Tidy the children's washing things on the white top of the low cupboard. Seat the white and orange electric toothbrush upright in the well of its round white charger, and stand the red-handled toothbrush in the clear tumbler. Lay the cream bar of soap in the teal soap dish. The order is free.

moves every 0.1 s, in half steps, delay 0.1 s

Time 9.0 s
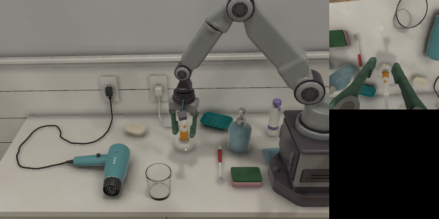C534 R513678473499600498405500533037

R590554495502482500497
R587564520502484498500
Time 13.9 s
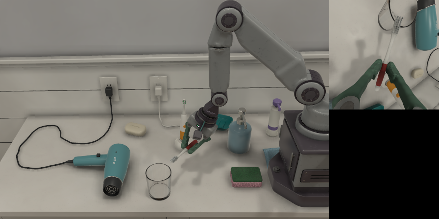C534 R508689471454589504430462560012

R453468473482520523500
R453468472480520524500
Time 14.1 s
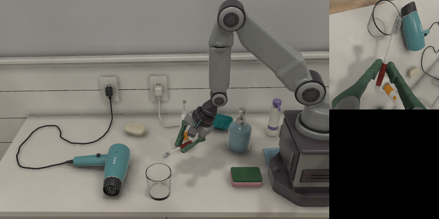C534 R503685468447585502439460568012

R454468469478518524500
R458468467476516524500
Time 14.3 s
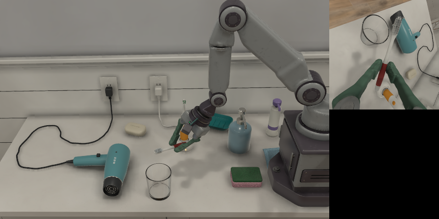C534 R499682466441581501445460573012

R459468464475516522500
R461468462473514521500
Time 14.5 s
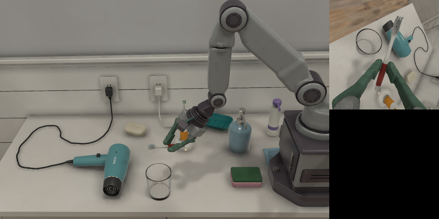C534 R494678461433574497456463582012

R461468462471514521500
R461468464471512519500
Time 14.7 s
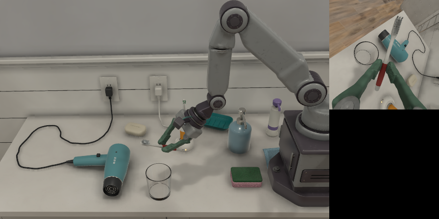C534 R489675457427568493463469587012

R461468462471510519500
R463470462469510519500
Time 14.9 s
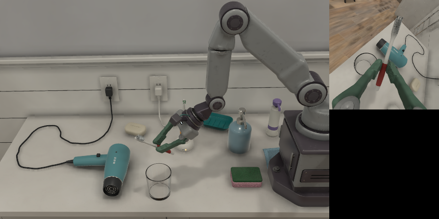C534 R485671453422562490469476592012

R467472463468508518500
R470478469470506515500
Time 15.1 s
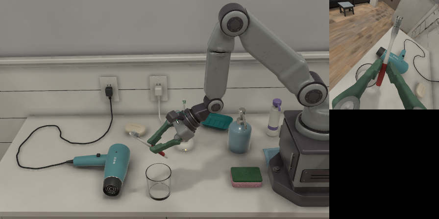C534 R481668449418555486474485595012

R478492479476506512500
R488506490483504509500
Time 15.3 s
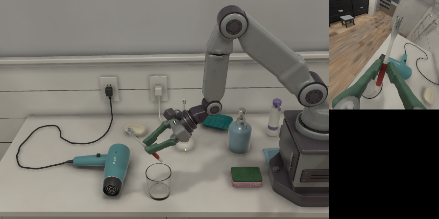C534 R478666445415549482476495597012

R497506496490502504500
hold
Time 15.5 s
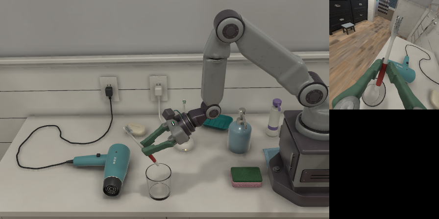C534 R477667445413546480478499597012

R500500500
hold
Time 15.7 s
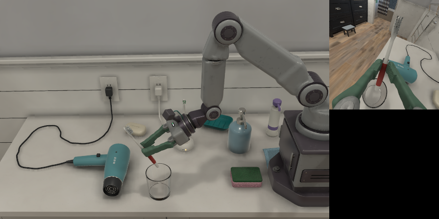C534 R477667445413546480478500598012

R500506500
R506530501502500500500
R511554502504500499500
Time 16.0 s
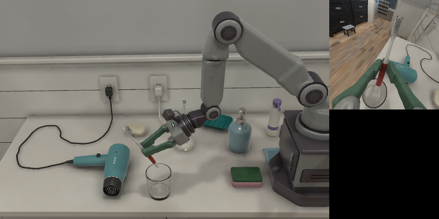C534 R477667445413546480478500597012

R511562502
R511558502
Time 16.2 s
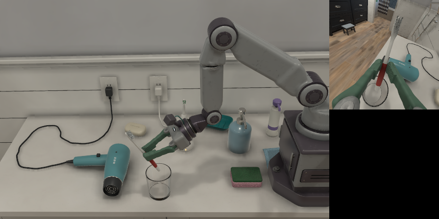C534 R479675445413546481478498597012

R511554502
R511550502
